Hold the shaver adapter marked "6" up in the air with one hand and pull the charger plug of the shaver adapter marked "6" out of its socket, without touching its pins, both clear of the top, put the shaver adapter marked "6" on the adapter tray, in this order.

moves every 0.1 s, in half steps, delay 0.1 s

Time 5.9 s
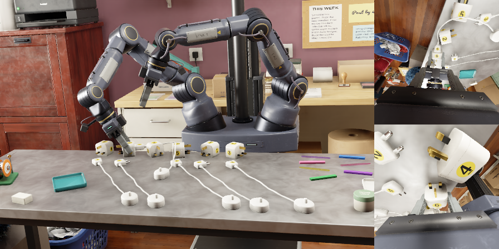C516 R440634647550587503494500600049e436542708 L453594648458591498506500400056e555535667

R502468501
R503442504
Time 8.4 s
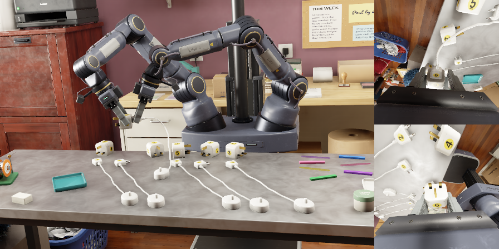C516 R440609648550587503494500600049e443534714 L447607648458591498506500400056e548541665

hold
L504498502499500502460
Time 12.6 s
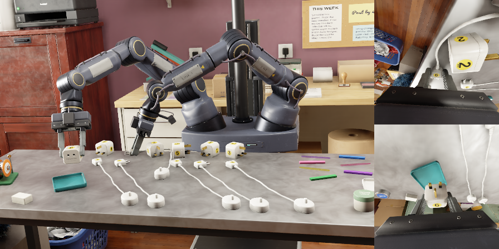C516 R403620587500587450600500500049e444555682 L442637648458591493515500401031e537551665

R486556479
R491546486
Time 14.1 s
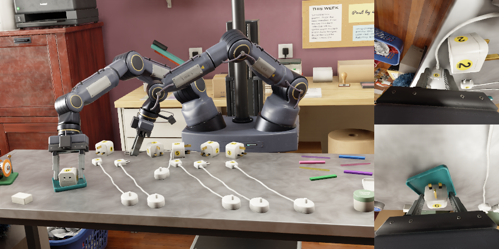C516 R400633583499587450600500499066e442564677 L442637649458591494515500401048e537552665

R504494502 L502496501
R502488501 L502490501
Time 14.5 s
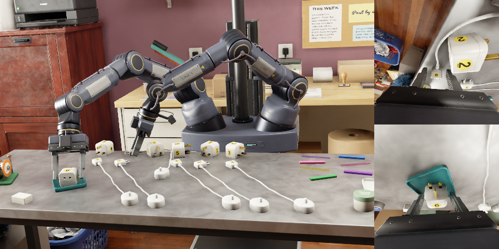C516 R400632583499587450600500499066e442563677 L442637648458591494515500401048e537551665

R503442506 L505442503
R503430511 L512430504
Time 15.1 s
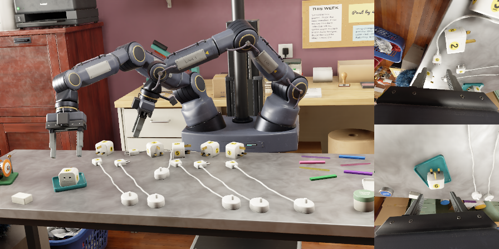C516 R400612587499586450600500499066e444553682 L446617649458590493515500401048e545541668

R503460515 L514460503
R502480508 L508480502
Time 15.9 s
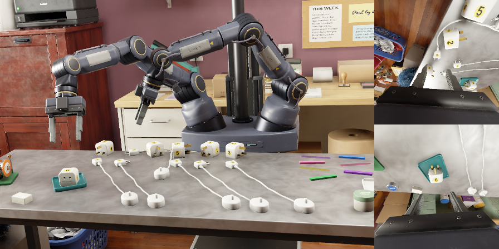C516 R400606589499586450600500499066e445551684 L448610650458591494515500401048e548539668

hold
hold
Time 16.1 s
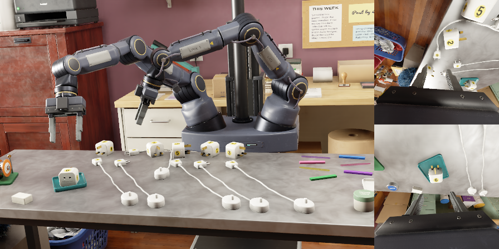C516 R400606589499586450600500499066e445551684 L448610650458591494515500401048e548539668

hold
hold
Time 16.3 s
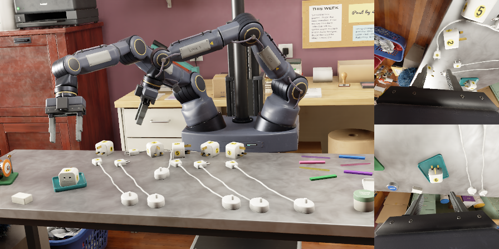C516 R400606589499586450600500499066e445551684 L448610650458591494515500401048e548539668

done
